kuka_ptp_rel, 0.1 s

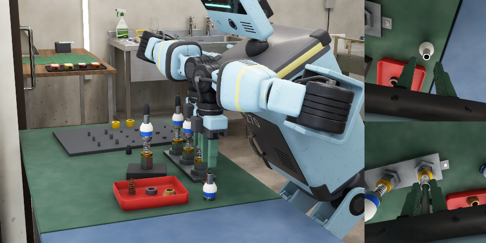R joints 140 -2 -92 102 -72 84 -77, 350 93 102, 0 0 -100, 1 100 0, 18. L joints 141 60 -96 130 105 -92 70, 388 245 106, 1 0 -100, 1 100 0, 32. Torso joints 348. Base. Camera 882 1385 531, -34 -91 -25, -94 35 1

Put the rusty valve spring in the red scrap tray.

R: PTP_REL {A1 0.02, A2 -0.05, A3 0.01, A4 -0.02, A5 0.01, A6 0.01, A7 0.03}
R: GRIP(0.4)
L: PTP_REL {A1 0.00, A2 0.13, A3 0.02, A4 0.16, A5 0.00, A6 0.00, A7 0.04}
